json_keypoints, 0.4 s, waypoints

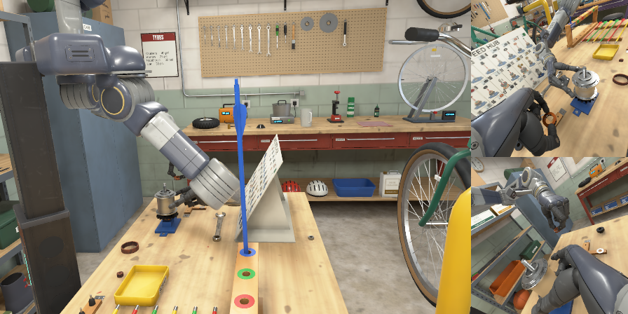R 274 -28 962, -80 52 -29, 54 84 0, 68, tips 15 -11 124, 15 102 125, 6 44 74, -10 40 66, -21 40 59. L 359 89 988, -30 -8 -95, -28 96 1, 14, tips 17 -26 107, 17 -66 108, 7 -45 63, -10 -43 56, -22 -42 51. Base. Camera -221 -1005 1393, 60 76 -26, 78 -63 -3
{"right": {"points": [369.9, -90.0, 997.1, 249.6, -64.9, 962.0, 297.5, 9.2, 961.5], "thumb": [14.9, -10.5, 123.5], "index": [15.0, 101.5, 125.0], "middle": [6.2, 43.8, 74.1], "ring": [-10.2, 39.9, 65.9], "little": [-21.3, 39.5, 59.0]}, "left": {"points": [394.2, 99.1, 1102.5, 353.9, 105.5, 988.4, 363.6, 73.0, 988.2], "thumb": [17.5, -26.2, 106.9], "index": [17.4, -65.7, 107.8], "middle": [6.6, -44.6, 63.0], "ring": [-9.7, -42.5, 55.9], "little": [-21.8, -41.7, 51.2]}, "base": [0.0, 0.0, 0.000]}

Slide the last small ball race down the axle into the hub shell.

{"right": {"points": [370.0, -90.2, 996.9, 249.6, -65.2, 961.8, 297.6, 9.0, 961.3], "thumb": [15.0, -10.0, 123.6], "index": [14.7, 104.1, 123.9], "middle": [6.2, 43.8, 74.2], "ring": [-10.3, 39.8, 65.9], "little": [-21.7, 39.6, 58.1]}, "left": {"points": [319.0, -0.9, 1147.1, 280.9, 7.4, 1033.2, 281.9, -12.6, 1033.1], "thumb": [17.3, -31.2, 104.3], "index": [18.3, -58.5, 105.1], "middle": [6.6, -44.6, 62.9], "ring": [-9.8, -42.7, 55.6], "little": [-21.1, -41.0, 51.8]}, "base": [0.0, -0.1, 0.000]}
